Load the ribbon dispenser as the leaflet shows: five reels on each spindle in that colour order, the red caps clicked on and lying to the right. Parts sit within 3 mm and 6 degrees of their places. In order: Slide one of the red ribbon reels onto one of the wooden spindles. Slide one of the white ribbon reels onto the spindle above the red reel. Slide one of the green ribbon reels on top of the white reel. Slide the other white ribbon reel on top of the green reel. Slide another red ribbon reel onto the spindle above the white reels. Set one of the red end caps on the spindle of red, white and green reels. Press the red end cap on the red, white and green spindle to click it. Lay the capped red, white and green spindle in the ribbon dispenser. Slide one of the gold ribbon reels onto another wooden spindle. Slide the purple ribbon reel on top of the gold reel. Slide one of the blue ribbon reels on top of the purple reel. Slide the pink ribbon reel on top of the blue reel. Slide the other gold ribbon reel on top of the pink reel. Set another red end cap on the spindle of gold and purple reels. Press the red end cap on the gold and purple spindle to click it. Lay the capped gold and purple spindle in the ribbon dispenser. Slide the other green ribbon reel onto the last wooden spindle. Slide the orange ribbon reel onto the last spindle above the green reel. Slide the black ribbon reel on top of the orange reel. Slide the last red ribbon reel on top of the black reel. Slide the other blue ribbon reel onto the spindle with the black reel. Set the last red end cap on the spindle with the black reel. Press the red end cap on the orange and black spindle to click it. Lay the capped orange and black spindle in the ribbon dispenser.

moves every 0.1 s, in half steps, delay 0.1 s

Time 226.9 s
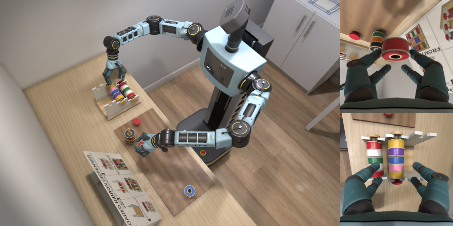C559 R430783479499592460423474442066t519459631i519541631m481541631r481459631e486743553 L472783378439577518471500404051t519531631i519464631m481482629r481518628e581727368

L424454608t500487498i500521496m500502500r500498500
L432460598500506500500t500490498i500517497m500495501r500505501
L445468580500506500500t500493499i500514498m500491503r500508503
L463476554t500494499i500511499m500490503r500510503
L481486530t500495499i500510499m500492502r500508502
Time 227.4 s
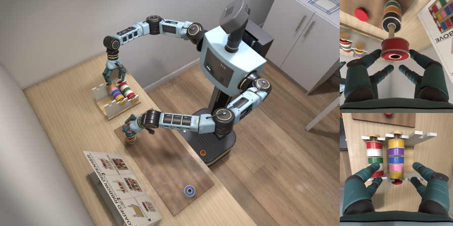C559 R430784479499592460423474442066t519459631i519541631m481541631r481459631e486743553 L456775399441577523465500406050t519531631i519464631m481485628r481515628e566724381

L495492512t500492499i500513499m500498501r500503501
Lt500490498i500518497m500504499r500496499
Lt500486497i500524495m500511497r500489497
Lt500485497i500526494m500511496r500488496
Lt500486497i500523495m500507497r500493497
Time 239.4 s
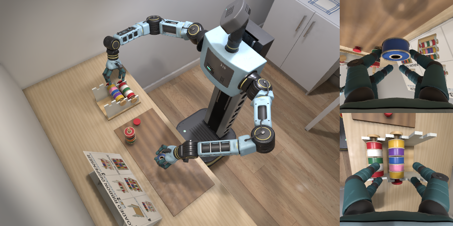C559 R430783479499592460423474442066t519459631i519541631m481541631r481459631e486743553 L497790364437577513480500402050t519532631i519465631m481485628r481515628e604722360

L402456589500516500500t500490499i500518497m500498501r500502501e405488533
L397454593501518502500t500487498i500523495m500503499r500496499
L397454593501516502500t500484497i500527494m500508498r500492498
L397456593501512502500i500527493m500508497r500492497
L399458593501508502500t500485497i500525494m500505499r500496499
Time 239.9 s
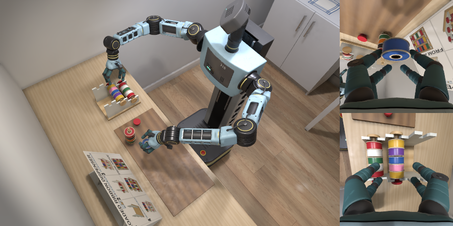C559 R430783479499592460423474442066t519459631i519541631m481541631r481459631e486743553 L477782382439577520469500405050t519532631i519466631m481484628r481515628e585720366

L399460593501506502500t500487497i500522495m500499500r500502500
L410466585501506502500t500489498i500518496m500494502r500506502
L426472570t500491499i500516498m500491503r500508503
L451482547t500492499i500515498r500508503
L476490525t500490499i500517497m500497501r500503501
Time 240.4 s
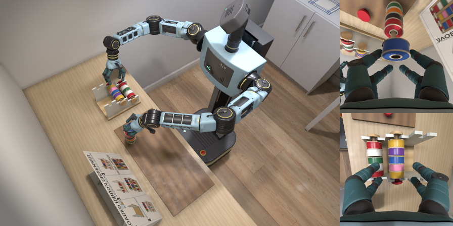C559 R430784479499592460423474442066t519459631i519541631m481541631r481459631e486743553 L457775400441577524464501407050t519532631i519465631m481484628r481516628e566721381

L492494508499500502500t500488498i500521496m500502499r500498499
Lt500486498i500524495m500506498r500494498
L504498499t500486497i500524494m500506498r500494498
Li500523495m500504499
Lt500487498i500521496m500501500r500499500
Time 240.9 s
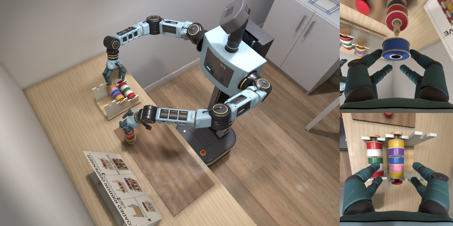C559 R430783479499592460423474442066t519459631i519541631m481541631r481459631e486743553 L454774403440577523464500407050t519532631i519466631m481484628r481515628e563721384

Lt500489498i500519496m500497501r500503501
Lt500490498i500517496m500495501r500505501
Lt500491498i500516497m500494501r500506501
Lt500491499
Lt500489498i500519496m500501500r500499500
Lt500485497i500526494m500508498r500492498
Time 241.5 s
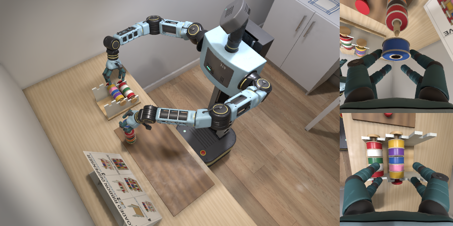C559 R430783479499592460423474442066t519459631i519541631m481541631r481459631e486743553 L454774403440577523464500407051t519532631i519465631m481481629r481518629e563721384

Lt500482496i500529492m500511496r500489496
L506498498m500509497
L505498496t500484497i500525494m500503499r500497499
Lt500487498i500522495m500496502r500504502
Lt500489498i500518496m500491503r500509503
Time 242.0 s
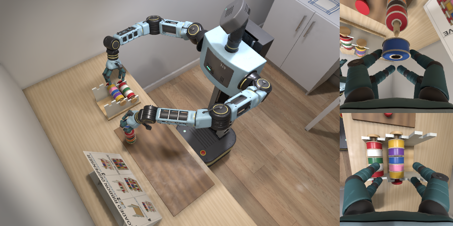C559 R430783479499592460423474442066t519459631i519541631m481541631r481459631e486743553 L454774403440577523464500407050t519532631i519466631m481490626r481509625e563721384

Lt500491499i500515497m500490503r500510503
Lt500492499i500514497m500491502r500509502
Lt500490499i500517497m500497501r500503501
L504500501t500486498i500523495m500505499r500495499
L504516501499500498500t500482496i500529492m500512496r500488496
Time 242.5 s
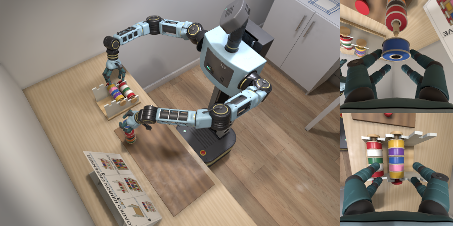C559 R430783479499592460423474442066t519459631i519541631m481541631r481459631e486743553 L454774402440577523464500407051t519532631i519465631m481480629r481520629e563721384

L506532500r500488496
L504542499t500484496i500526493m500505498r500494498
L504544499t500487497i500522495m500497501r500503501
L504544501t500490498i500518496m500491503r500509503
L504544501t500493499i500515498m500489504r500512504
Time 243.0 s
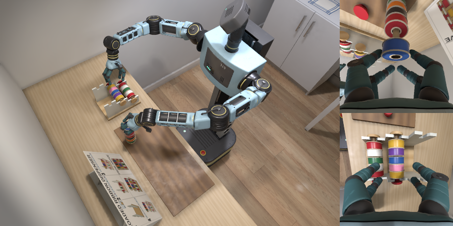C559 R430783479499592460423474442066t519459631i519541631m481541631r481459631e486743553 L454780402441577523464500407050t519531631i519466631m481489626r481509626e563724384

L504548501i500513498m500490503r500510503
L504546499t500491499i500516497m500497501r500504501
L504534499t500487498i500522495m500505498r500495498
Lt500483497i500528493m500512496r500488496
Lt500482496i500529492m500512496r500488496
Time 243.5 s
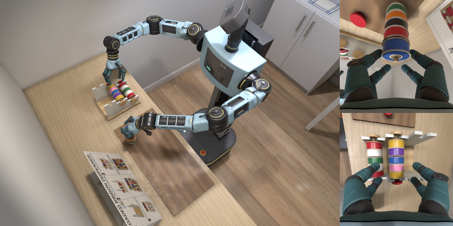C559 R430784479499592460423474442066t519459631i519541631m481541631r481459631e486743553 L454789402441577523463500407050t519532631i519466631m481482629r481518629e562729385

L504500501i500528493m500507498r500493498
Lt500486497i500524494m500499500r500501500
Lt500489498i500519496m500492502r500507502
R505498496501494504500t500504500i500495500m500496500r500505500 Lt500495499i500510498m500496501r500504501
R509500493501482512500t500510500i500485499m500485499r500515499 Lt500499500i500501500m500502499r500498499
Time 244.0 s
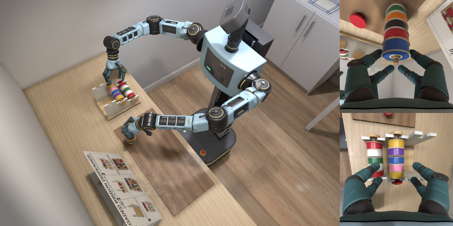C559 R430783479499592460423474442066t519459631i519541631m481541631r481459631e486743553 L454790403441577523464500407050t519532631i519466631m481488627r481511626e562730385

R515498486502466522500t500505500i500494500m500494500r500507500 Lt500502500i500498500m500502499r500498499
R525498478503454532500t500500501i500501500m500501500r500499500 Lt500504500i500496500m500500499r500501499
R534494472503450534500m500505500 L519492493t500510500i500491500m500484503r500517503
R537492469503452532500t500497500 L543486484t500516500i500485500m500473505r500528505
R535490469503454532500m500502500 L572478469t500510500i500490500m500473504r500527504
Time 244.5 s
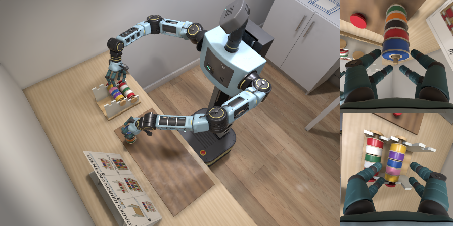C559 R433783475493592461446464424058t519463631i519537631m481537631r481464631e487743554 L455790402441577523464500407063t519539631i519459631m481481628r481519628e562729385

R532490472503450534500 L597474454t500502500i500498500m500481502r500519502
R531490477504446536500 L604472448i500504500m500489501r500511501
R531488477503442539500 L592476451499502498500m500495500
R533488476503440541500 L577480456m500497500r500503500
R536486471503440541500 L565486459
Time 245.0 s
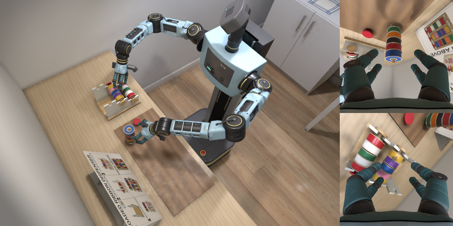C559 R439782470485590460483457411060t519462631i519538631m481538631r481462631e488742556 L471785394440577523464499407073t519544631i519455631m481458631r481542631e577721371

R536486471504446536500 L570490453e564490468
R534486474502454531500 L586498443e577496464
R532488474504458528500 L591502439e586498466
R532490474502458529500 L583508448
R535494469503454532500 L561510464
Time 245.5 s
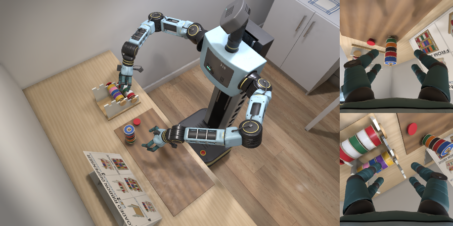C559 R446779464478586455531462413060t519462631i519538631m481538631r481462631e489742558 L488784382441577523464499407072t519544631i519456631m481456631r481544631e592719363

R536500467504448536500 L534506482
R533506464503442539500
R533510462503440541500 L506500498
R529514463503442539500e495502491
R526516466503450534500e496504493
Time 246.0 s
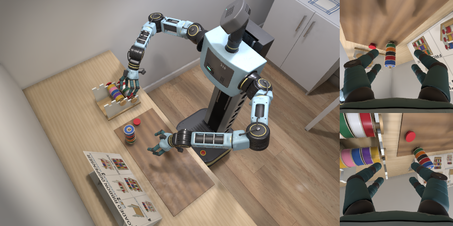C559 R452780456475581447570477432060t519462631i519538631m481538631r481462631e489743558 L494785379441578523463500407072t519544631i519456631m481456631r481544631e599720361

R527524461501460527500e493514483
R529542448502470520500
R533564433500478515500
R534586420502480514500
R532600414501482512500
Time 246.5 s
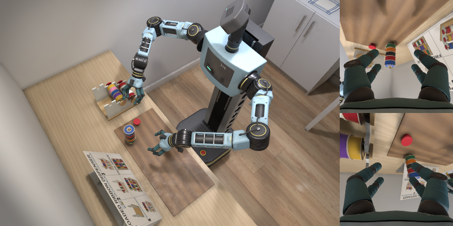C559 R457788446476578442587492452060t519462631i519538631m481538631r481462631e487747553 L494785379441578523463500407072t519544631i519456631m481456631r481544631e600720361

R528608415501482512500
R523602427501486510500
R517586441499488511500
R512560461
R507532479499496504500
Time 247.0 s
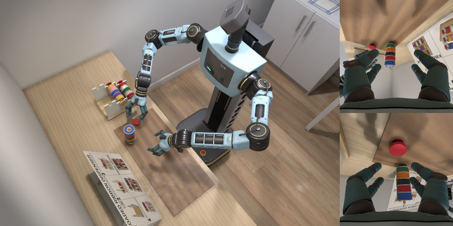C559 R462808430477577440593499463060t519462631i519538631m481538631r481462631e486759539 L494785379441578523463500407072t519544631i519456631m481456631r481544631e600720361

hold
R502504499
hold
R501500502
hold
hold
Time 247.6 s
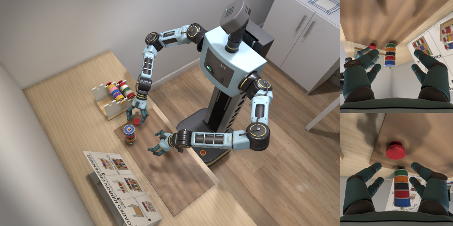C559 R462811428476576440593500464060t519462631i519538631m481538631r481462631e487761537 L494785379441578523463500407072t519544631i519456631m481456631r481544631e600720361

hold
hold
L501500502
R501500502
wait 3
R501514502
R501532502
R502542501
R502538501
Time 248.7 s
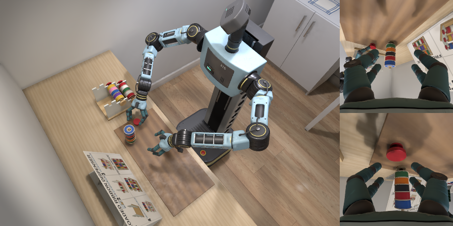C559 R462813428476576440593500464060t519462631i519538631m481538631r481462631e487762537 L494785379441578523463500407072t519544631i519456631m481456631r481544631e599720361

R502526501
hold
hold
hold
hold
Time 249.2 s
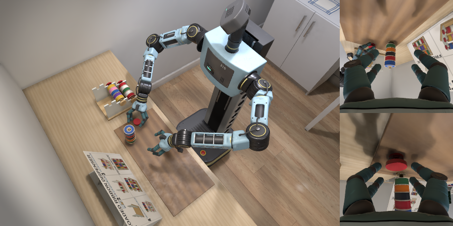C559 R462819428476576440593500464060t519462631i519538631m481538631r481462631e488764536 L494785379441578523463500407072t519544631i519456631m481456631r481544631e599720361

Rt500512500i500488500m500488500r500512500
hold
Rt500512500i500488500m500488500r500512500
Rt500511500i500488500m500488500r500512500
Rt500504499i500494499m500495499r500505499
Rt500509497i500483495m500487496r500513496
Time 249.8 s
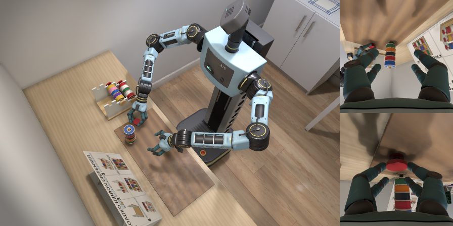C559 R462819428476576440593500464039t519473631i519529631m481526631r481475631e488764536 L493785379441578523463500407072t519544631i519456631m481456631r481544631e599720361

Rt500515494i500473490m500480492r500519492
Rt500516494m500481492r500519492
R502482499t500520494i500471490m500484494r500516494
R501454498m500493497r500508497
R499420490
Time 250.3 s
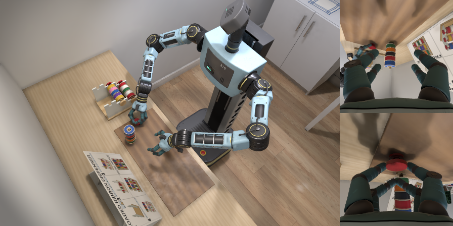C559 R462818428476576440593500464037t519474630i519527631m481506625r481494625e488764536 L493785379441578523463500407072t519544631i519456631m481456631r481544631e599720361

R497392480m500495498r500505498
R496378470
R494384464 L502498501
R497400466
R496422470
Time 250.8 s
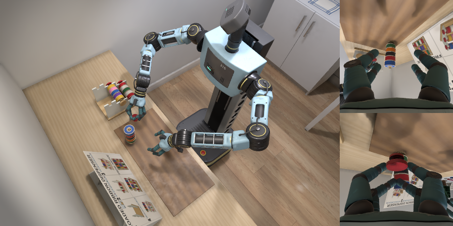C559 R461796423476576440593500464037t519475630i519528631m481506625r481494625e484758533 L494785379441578523463500407072t519544631i519456631m481456631r481544631e599720361

R495430466
R491422453
R488416433
R484414411
R484430405
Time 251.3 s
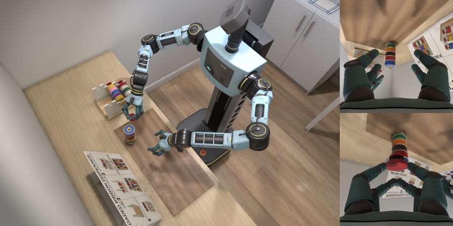C559 R458780413477577440593500464037t519475630i519528631m481506625r481494625e481754523 L494785379441578523463500407072t519544631i519456631m481456631r481544631e599720361

R485450415
R491470438
R495484466
R499494488
hold
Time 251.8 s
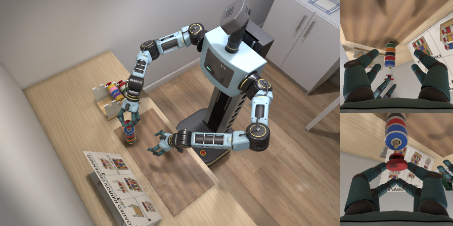C559 R456772399477577440593500464037t519475630i519528631m481506625r481494625e482748506 L494785379441578523463500407072t519544631i519456631m481456631r481544631e599720361

hold
hold
hold
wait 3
R501516504499500498500
R499532504501500496500t500518496i500470489
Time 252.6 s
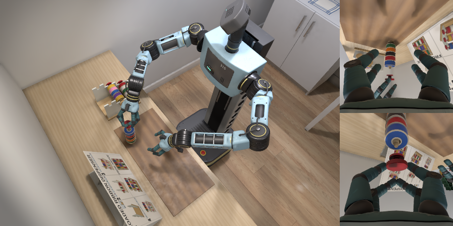C559 R456772399476576440593500464037t519475630i519528631m481506625r481494625e482748505 L494785379441578523463500407072t519544631i519456631m481456631r481544631e600720361

R500538506
R499534504
R501530504
R501526504
hold
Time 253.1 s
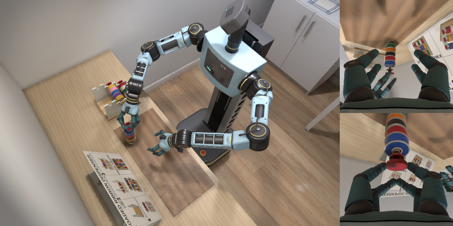C559 R455779399478577440593498464037t519475631i519528631m481506625r481494625e482751506 L494785379441578523463500407072t519544631i519456631m481456631r481544631e600720361

hold
R502502501
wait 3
Rt500514496i500477493m500496498r500504498
Rt500505499i500492498m500499499r500501499
Rt500499500i500501500m500501500r500499500
Rt500497500i500503500m500503500r500497500
Rt500495500i500505500m500505501r500495501
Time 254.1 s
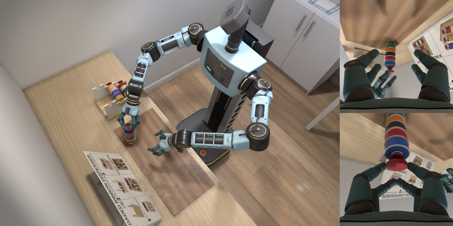C559 R455781399478577440593498464039t519474631i519529631m481507625r481493625e483752506 L494785379441578523463500407072t519544631i519456631m481456631r481544631e600720361

Rt500487499i500512499m500522504r500478504
Rt500490500i500510500m500524505r500476505
Rt500495500i500504500m500522504r500478504
Ri500499500m500513502r500487502
Rt500502500i500497500m500507501r500493501
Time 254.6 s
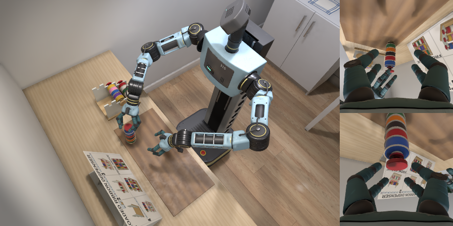C559 R455781399478577440593498464061t519462631i519539631m481529630r481472630e483752506 L494785379441578523463500407072t519544631i519456631m481456631r481544631e600720361

hold
R501498502
R501494502
R499476502m500501500r500499500
R493460506
R476460511
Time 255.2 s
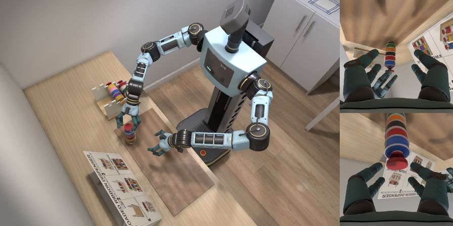C559 R455780399478577440593498464056t519464631i519536631m481535631r481465631e482752506 L494785379441578523463500407072t519544631i519456631m481456631r481544631e600720361

R459474518e493478504
R457498518
R464516514
R479522508
R489522505
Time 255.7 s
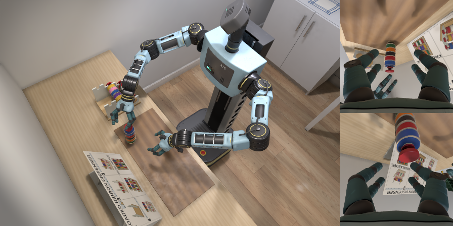C559 R448777402478577440593498464056t519464631i519536631m481536631r481465631e481749507 L494785379441578523463500407072t519544631i519456631m481456631r481544631e599720361

R497520503
R499520502
L501500502
R498520501
hold
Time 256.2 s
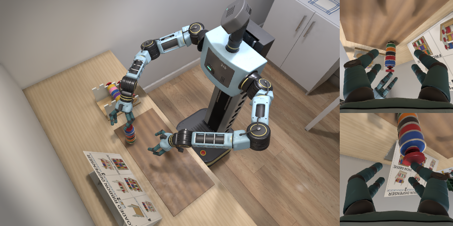C559 R447779402479577439593497464057t519464631i519537631m481536631r481465631e482750507 L494785379441577523463500407072t519544631i519456631m481456631r481544631e599720361

Ri500498501
hold
Ri500497501
R501508502t500489500i500509501m500511500r500488500
R504494501501500504500i500511501
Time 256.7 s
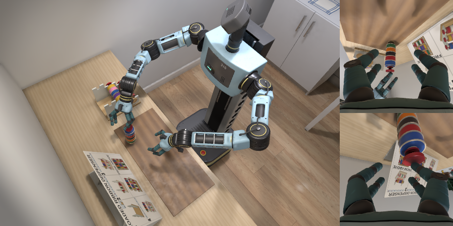C559 R447779402479577439593496464058t519464631i519537630m481536631r481464631e482750507 L494785379441577523463500407072t519544631i519456631m481456631r481544631e599720361

R513484503i500513501m500510500r500490500
R527482507497502505500i500510501
R537488513495502505500i500505500
R540502516493502506500i500499500
R534518519490502507500
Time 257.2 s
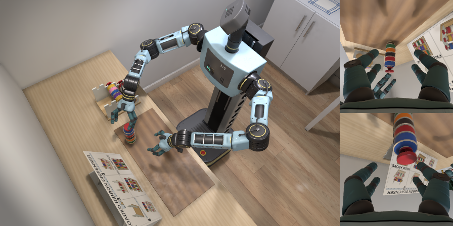C559 R451777403477576439593498463081t519453631i519551632m481546631r481454631e481750510 L493785379441578523463500407072t519544631i519456631m481456631r481544631e599720361

R529532523482504509500i500497500
R528540527477506513500
R529546531475508513500
R531544529476506511500
R530540525480504510500
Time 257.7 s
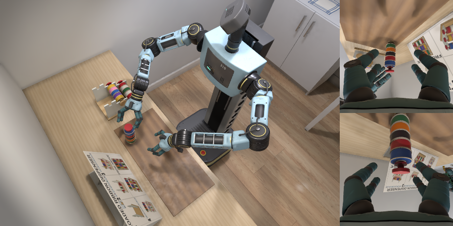C559 R457784408469565430591500459079t519453631i519548631m481547631r481453631e483757520 L493785379441578523463500407072t519544631i519456631m481456631r481544631e599720361

R524540520480504510500
R522546519475506513500
R518548514473508514500
R515544508475506513500
R507544494476506511500
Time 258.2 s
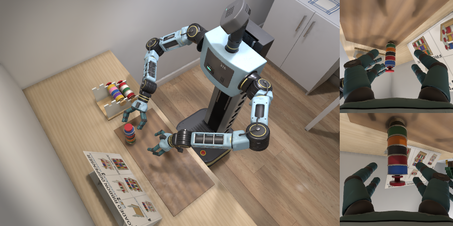C559 R461793411461549422589501455079t519453631i519548631m481547631r481453631e488766530 L494785379441578523463500407072t519544631i519456631m481456631r481544631e599720361

R495550476476506511500
R487550462476506511500
R481544455480506512500
R483530463486506508500
R490516478491504505500
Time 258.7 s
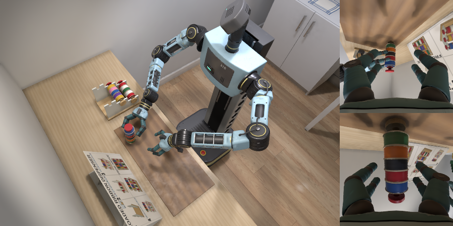C559 R459802405455533417588500452079t519453631i519548631m481547631r481453631e497777527 L493785379441578523463500407072t519544631i519456631m481456631r481544631e599720361

hold
hold
hold
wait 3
Rt500512500i500489500m500488500r500512500
R502498501
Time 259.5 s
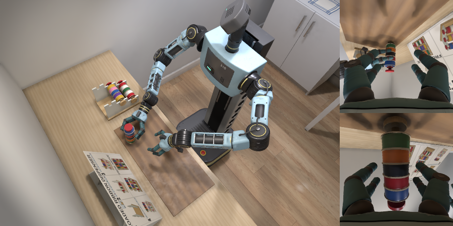C559 R458803403453531417587500451079t519453631i519548631m481547631r481453631e500780523 L494785379441578523463500407072t519544631i519456631m481456631r481544631e599720361

Rt500512500i500489500m500488500r500512500
Rt500511500i500489500m500488500r500512500
Rt500505500i500490500m500495500r500505500
Rt500499500i500495500m500501500r500499500
Rt500508498i500489498m500488498r500512498
